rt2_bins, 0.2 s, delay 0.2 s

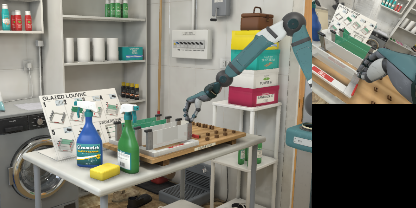R 321 -470 162, 34 -3 -94, 5 -100 5, 9, tips 16 35 124, 21 59 125, 4 58 125. Base. Camera 1628 661 520, -69 -71 -17, -72 69 1

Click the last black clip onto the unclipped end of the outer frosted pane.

0 128 128 125 128 128 128 255 128 128 128 128 128 128 128 128 128 128 128 128
